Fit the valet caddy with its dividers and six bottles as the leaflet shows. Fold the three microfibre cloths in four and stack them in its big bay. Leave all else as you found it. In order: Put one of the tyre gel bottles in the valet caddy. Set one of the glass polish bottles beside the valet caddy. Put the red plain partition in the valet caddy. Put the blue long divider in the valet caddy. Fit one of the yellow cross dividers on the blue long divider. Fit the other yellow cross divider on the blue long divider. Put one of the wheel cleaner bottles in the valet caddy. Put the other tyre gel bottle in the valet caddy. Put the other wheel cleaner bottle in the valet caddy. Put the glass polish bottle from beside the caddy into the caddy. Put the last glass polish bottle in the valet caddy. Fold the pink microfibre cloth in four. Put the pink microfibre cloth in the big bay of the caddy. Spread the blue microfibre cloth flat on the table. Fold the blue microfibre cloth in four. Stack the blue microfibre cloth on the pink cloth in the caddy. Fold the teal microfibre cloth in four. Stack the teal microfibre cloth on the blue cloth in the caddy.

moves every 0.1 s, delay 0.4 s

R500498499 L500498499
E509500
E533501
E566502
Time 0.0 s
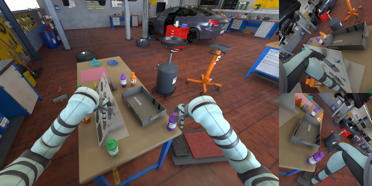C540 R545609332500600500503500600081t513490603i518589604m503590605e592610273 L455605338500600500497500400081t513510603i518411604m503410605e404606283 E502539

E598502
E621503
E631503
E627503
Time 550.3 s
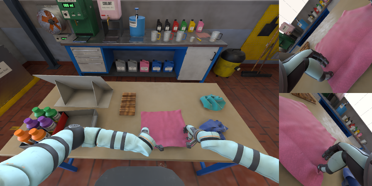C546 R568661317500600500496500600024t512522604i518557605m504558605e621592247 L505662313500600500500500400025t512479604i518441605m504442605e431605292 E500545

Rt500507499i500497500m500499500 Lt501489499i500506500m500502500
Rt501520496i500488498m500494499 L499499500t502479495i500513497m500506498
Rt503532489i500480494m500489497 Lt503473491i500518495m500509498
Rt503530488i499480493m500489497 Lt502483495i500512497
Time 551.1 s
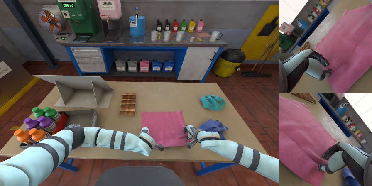C546 R568662317500600500496500600011t514532601i518552603m504558604e620592247 L505662314500600500500500400007t514466600i517450602m504443603e431605292 E500545

Rt499480504i500512502
hold
R499498499i500502500
Rt500499500
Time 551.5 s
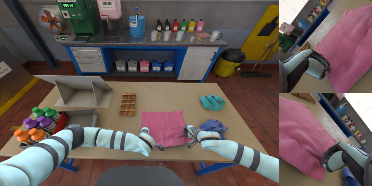C546 R567661317500600500496500600007t514535600i517552603m503556603e620592247 L505661313500600500500500400010t514468601i518448604m504443604e430605292 E500545

hold
hold
Rt500497500i500503500m500503500 Lt500503500i500497500m500497500
R499500500 L499499500
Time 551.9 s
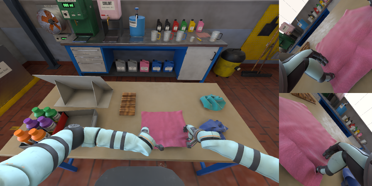C546 R567661317500600500496500600035t513515604i518563605m503563605e621592247 L505661313500600500500500400035t513484604i518437606m504437605e430605292 E500545

hold
R499500499 L499500500
R499501499t500496500i500504500m500504500 Lt500504500i500496500m500497500
Rm500505500 L500499499m500497500
Rt500496500i500504500m500506500
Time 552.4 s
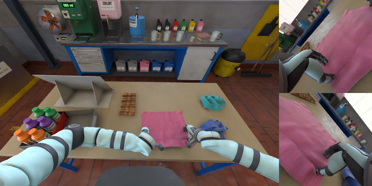C546 R567661317500600500496500600040t513513604i518566605m503565605e620592247 L505661314500600500500500400040t513487604i518434606m504434605e430605292 E500545

Rt500497500i500503500m500504501
Rt500494500i500506500m500507501 L499499500t500503500i500497500m500496500
R500500500t500493500i500506500 Lt500503500
Rt500493500i500506500m500507501 L499500500
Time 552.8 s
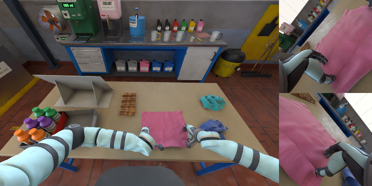C546 R568661317500600500496500600046t513511604i518568605m503569605e620592247 L505661314500600500500500400046t513490604i518431606m504431605e431605292 E500545

Rt500495500i500503500 Lm500498500
R499499499t501494500i500502500m500508500 Lt500504500i500497500m500495500
Rm500508500 Lm500494500
R499500500t500499500i500499500 Lm500494500
Rt500502500i500499500m500503500
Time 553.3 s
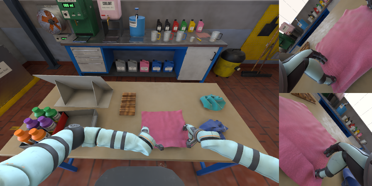C546 R568661318500600500496500600055t512506604i518574605m503572605e620592247 L505661314500600500500500400051t512493604i518428606m503429605e431605292 E500545

Rt500510500i500495500m500497500 Lm500496501
Rt500517500i500491500m500493500 L499500500
Rt500513500i500493500m500494500 Lt500503500i500497500m500494501
R499498500t500502500i500500501m500498500
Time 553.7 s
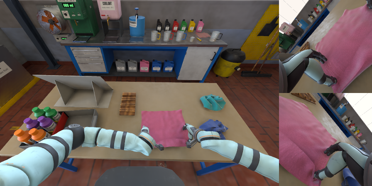C546 R568661318500600500496500600063t513501604i518575605m503578605e620592247 L505661314500600500500500400058t512496604i518426606m503425605e431605292 E500545

R499497500t500490500i500508500m500504500 Lt500503500
Rt500487500i500509500 Lm500496500
Lm500497500
L499499499m500498500
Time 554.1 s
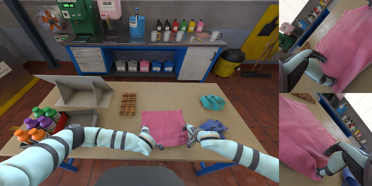C546 R568661318500600500496500600045t513513605i518568605m504573605e620592247 L505661314500600500500500400060t512496605i518425606m503423605e431605292 E500545

Lm500499500
L499500499m500501500
Rt500496500i500504500m500504501 Lt500503500i500497500m500498500
R499499499 L499500500
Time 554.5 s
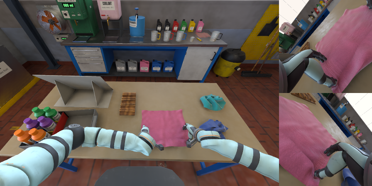C546 R567661318500600500496500600061t513503605i518577606m503577605e620592247 L505661314500600500500500400065t512499605i518423606m503419605e431605292 E500545

R499500500m500503500 Li500497500
R499501500
Rt500497500i500503500m500504500 Lt500503500i500496500m500495501
R499501499m500505500
Rm500505500 Lm500495500
R500500500t500498500
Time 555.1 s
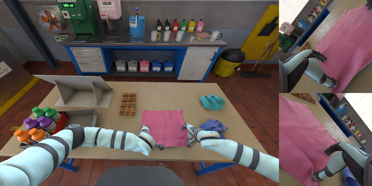C546 R567661318500600500496500600071t513498605i518581606m503580605e620592247 L505662314500600500500500400070t512502605i518420606m503418605e431605292 E500545

Rt500495499i500503499m500508500 Lt501504499i500498499m500495499
Rm500508500 Lt501505499m500495500
Rt500495499m500508500 L499500500
Lt500504499i500499500m500496500
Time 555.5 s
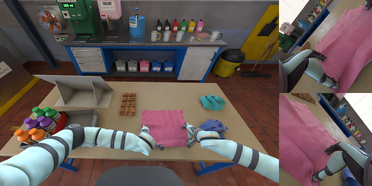C546 R567662318500600501496499600075t513496605i518584606m503582605e620592247 L505661315500600500500500400077t512504605i518416606m503415606e431605292 E500545

Lt499500500
Rt500501500 L499500500t500499500m499500500
R499500499t500499500i500502500m500502500 Lt500501499i500497499m500498500
R499500500
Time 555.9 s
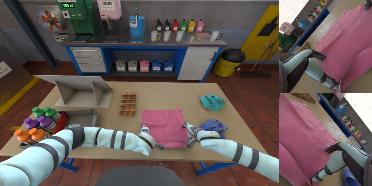C546 R568662318500600501496500600081t513491604i518587605m503589605e620592247 L505662314500600500500500400081t513508604i518414605m503411605e431605292 E500545

R499500500t500499500 Lt500502500
L499500500
Rm500499501 Lm500501500
L499500499m500501501
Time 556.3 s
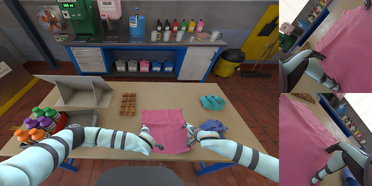C546 R568662318500600501496499600081t513490603i518588605m503592605e620592247 L505662315500600500500500400081t513509604i518413605m503409605e431605292 E500545

Rm500498501 Lm500502501
R499501499
Rm501498500 L499501499m500503501
R500500499m501497500
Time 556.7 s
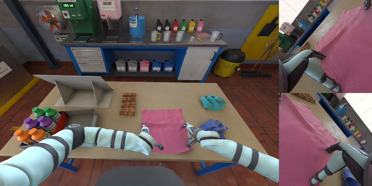C546 R567662318500600501496499600081t513489603i518589604m503592605e620593247 L505662315500600500500500400081t513511603i518411604m503408605e431605292 E500545

L499500499m500504501
Rm500496501
R499500499 Lm500505501
Rt500501500m500496501
Lm500505501
Lm500505501
Rm500496501 Lm500506501
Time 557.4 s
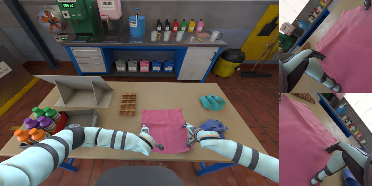C546 R568662318500600501496499600081t513489603i518589604m504591605e620593247 L505662315500600501500501400081t513511603i518411604m503408605e431605292 E500545

hold
Rm500495501
Lm500505502
hold
Rm500496502
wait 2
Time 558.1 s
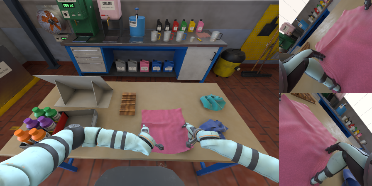C546 R567662318500600501496499600081t513490603i518589604m503590605e620593247 L505662315500600501500501400081t513511603i518411604m503411605e431605292 E500545

R500500499
Rm501496501 L499500499
Rt500499500
Lm500504500
Rm500497500
hold
Lm500502500
hold
Lm501501501
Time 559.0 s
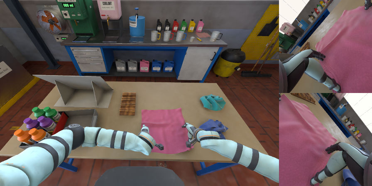C546 R568661318500600501496499600081t513489603i518589604m504589606e620592247 L505661315500600501500501400081t513511603i518411604m503411606e431605292 E500545

hold
hold
Rm499498500 L499501499m500500501
hold
hold
Rm500499501
L499500499
Lm500499500
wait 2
R499498499t500501500 L499498500i500501500
R499496500499501500500i500497501 L499496500i500503501
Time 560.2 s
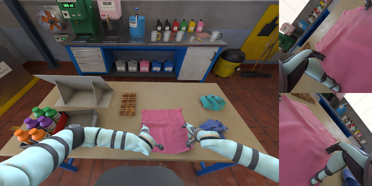C546 R568661318500600501496499600081t513489603i518589604m503588605e620592247 L505662315500600500500500400081t513511603i518411604m504411606e431605292 E500545

R499493501t500502501i500499501m500499500 L499493501t500499501i500501501m500502500
R499490500t500502501i500498501m500498500 L499490501t500498501i500502501m500503500
R499489500m500499499 L499489500500501500500t500496501i500506501m500501500
R500489501t500503501i500498500m500499499 L499489500t500489503i499511502m500503500
R500489502t500505501i500499500m500501500 L499490502t500497500i500502500m500503499
R499490503499500500500t500513503i500494502m500498501 L500490504t500489502i500504501m500503500
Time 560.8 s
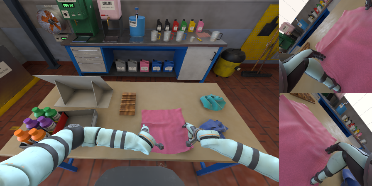C546 R567660318500600500497500600081t513490603i518587605m503588606e621591247 L505660315501600500500500400081t513510603i518412605m504411606e430605292 E500545

R499491504t500504500i500497500m500495500 L500491505t500501499i500499499m500501500
R500492504500501500500t500508501i500493501m500496500 L499492505t500499499i500503499m500505500
R500492505t500495499i500502499m500500499 L498492506500500500500
R499492506t500499499i500498499m500496500 L499493507t500498499i500504500m500507500
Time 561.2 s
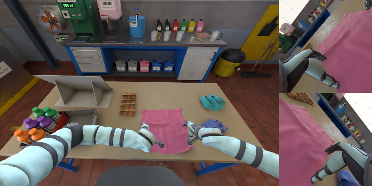C546 R568656319500600500497500600079t513495605i518585605m503587605e622589249 L505656316500600500499500400074t513504605i518419606m504415605e430604293 E500545

R499493506t500499499m500495500 L499494507t500496500i500505500m500505500e501493507
R500493507t500507499i500495500m500492500 L499494507500500500500t500495500i500506500m500505500
R500493507500501500500t500509499i500495500m500490500 L499493508t500495500i500505500m500505500
R500493506t500509499i500493500m500493500 L498493508t500494500i500505500m500505500
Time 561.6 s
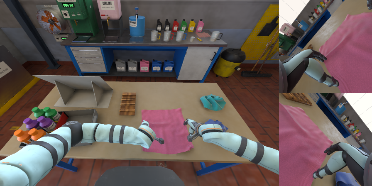C546 R568653321500600499498501600068t513501606i518580606m503583605e622588250 L505653318500600499499499400068t513501605i518422605m504419605e429603294 E500545

R500494506t500503500m500495500 L498494506i500505500m500505500
R499494505t500504500i500496500m500495500 L499495505t500496500i500505500m500505500
R499495503t500504500i500495500m500495500 L499496504t500496500m500505500
R499496502i500495500m500496500 L499496503t500496500m500505500
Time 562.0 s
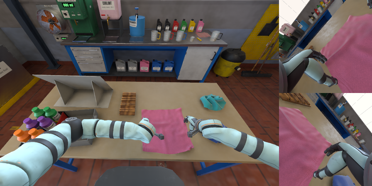C546 R568650324500600499499501600059t513505605i518576606m503575605e622587253 L505650322500600499499499400057t513497605i518428605m504425605e430600297 E500545

Ri500498500m500499500 Lt500496500
Rt500514498i500491499m500495499 Lt500493500i500505500
Rt500503500i500497500m500498500 L499499499t501484498i500511499m500505499
Rt500512498i500491499m500495499 Lt500498500i500501500m500501500
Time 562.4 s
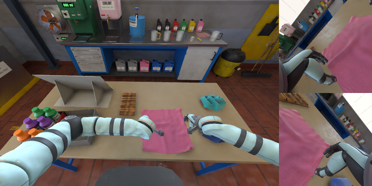C546 R568648327500600499499501600046t513510605i518570605m503568605e622587254 L505649325500600499499499400047t513492605i518433605m504431605e429598298 E500545

Rt500494501i500503501m500502501 Lt499504500i500496500m500499500
Ri500504500m500502500
hold
Rm500501500
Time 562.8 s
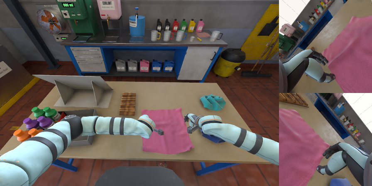C546 R568648327500600499499501600032t513519604i518562605m504564605e621587255 L505648325500600499499499400034t513483604i518438605m504435605e429598298 E500545

hold
hold
R499500501 L499501501
R499503503 L499503503
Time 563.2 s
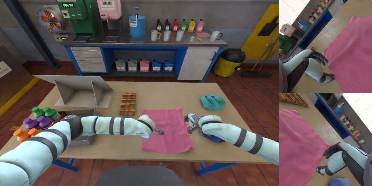C546 R568648327500600499499501600038t513514605i518565605m503565605e621587255 L505648325500600499499499400039t513487604i518435605m504435605e429598298 E500545

R499505504 L499504504
R499506504 L499505505
R499506504 L498506505
R499507505501500499500 L499507505
R498508504 L499508504
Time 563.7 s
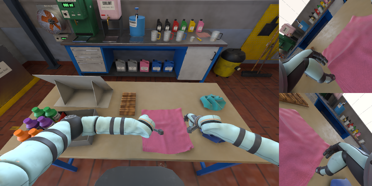C546 R568649328500600499499501600040t513513605i518566605m503566605e621587255 L505649326500600499499499400040t512487604i518435605m504434605e430598298 E500545

R499508502 L499509503501500500500
R499508501 L499509502
R499509500 L499509501
R499508500 L499508499
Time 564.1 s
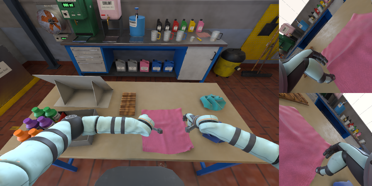C546 R568653331500600499499501600040t513513605i518566605m503566605e619590256 L505653329500600499499499400040t512487604i518435605m504434605e430598298 E500545

R499506500 L499506499
R499504499 L499505499e503499501
R499503499 L499503499
L499501500
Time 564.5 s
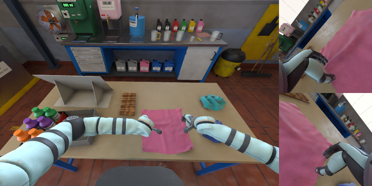C546 R568657332500600500499500600040t513513605i518566605m503566605e617593256 L504657330500600500499500400040t512487604i518435605m504434605e431599297 E500545

hold
hold
hold
R500499499
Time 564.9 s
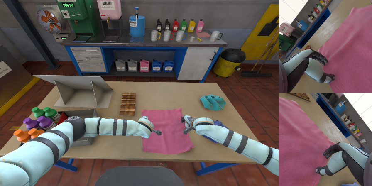C546 R568660332500600500499500600040t513513605i518566605m503566605e616594256 L505660330500600500499500400040t512487604i518435605m504434605e431599297 E500545

R500500499 L499500499
R499500499
R499501499 L499500499
R499501499 L499501499
R499501499 L499502499
